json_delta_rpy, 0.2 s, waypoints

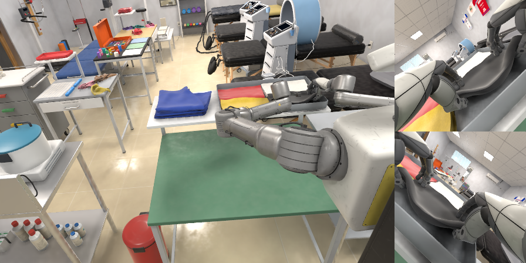R 790 -157 335, 40 7 -91, 90 14 41, 30, tips 15 27 134, 25 74 135, 7 74 135, -11 74 131. L 804 12 336, 39 -13 -91, -87 29 -41, 30, tips 15 -27 134, 25 -74 136, 7 -74 135, -11 -74 131. Base. Camera -403 500 1028, 82 -1 -57, -8 -99 -10

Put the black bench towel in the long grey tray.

{"right": {"position": {"x": -8.4, "y": 0.3, "z": 3.6}, "rotation": {"roll": -0.1, "pitch": -0.6, "yaw": -0.1}, "grip": 0.30, "thumb": {"thumb_x": 0.1, "thumb_y": -0.1, "thumb_z": -0.1}, "index": {"index_x": 0.0, "index_y": 0.3, "index_z": -0.1}, "middle": {"middle_x": 0.0, "middle_y": 0.7, "middle_z": 0.2}, "ring": {"ring_x": 0.0, "ring_y": 0.2, "ring_z": 0.0}}, "left": {"position": {"x": -8.8, "y": 0.7, "z": 4.3}, "rotation": {"roll": -0.2, "pitch": -0.9, "yaw": 0.0}, "thumb": {"thumb_x": -0.1, "thumb_y": 0.5, "thumb_z": -0.1}, "index": {"index_x": 0.0, "index_y": 0.1, "index_z": 0.0}, "middle": {"middle_x": 0.0, "middle_y": 0.1, "middle_z": 0.0}, "ring": {"ring_x": 0.0, "ring_y": -0.3, "ring_z": -0.4}}, "base": {"forward": 0.5, "left": 0.0, "turn_left": 0.0}}
